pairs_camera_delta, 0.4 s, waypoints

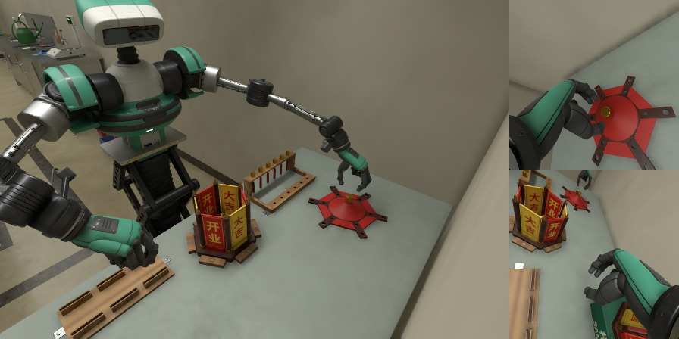R -244 183 544, 1 82 57, 97 -14 18, 28, tips 15 25 124, 24 68 125, 6 68 125, -10 40 66, -21 40 60. L 340 54 954, 1 84 55, -87 -26 42, 46, tips 15 -16 124, 24 -77 125, 7 -78 125, -10 -40 66, -21 -39 59. Base. Camera 689, -1 -83 -55

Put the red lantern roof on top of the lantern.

R: position x=+2 y=+2 z=+0 rotation rx=+0.0 ry=+0.0 rz=+0.1 grip=-1 thumb thumb_x=+0 thumb_y=+0 thumb_z=+0 middle middle_x=+0 middle_y=+0 middle_z=+0 ring ring_x=+0 ring_y=+0 ring_z=+0 little little_x=+0 little_y=+0 little_z=+0 | L: position x=+3 y=+51 z=+28 rotation rx=+0.1 ry=-0.1 rz=+0.1 grip=-1 thumb thumb_x=+0 thumb_y=+0 thumb_z=+0 index index_x=+0 index_y=+0 index_z=+0 middle middle_x=+0 middle_y=+0 middle_z=+0 ring ring_x=+0 ring_y=+0 ring_z=-1 little little_x=+0 little_y=+0 little_z=-1 | base forward=+0 left=+0 turn_left=+0.0
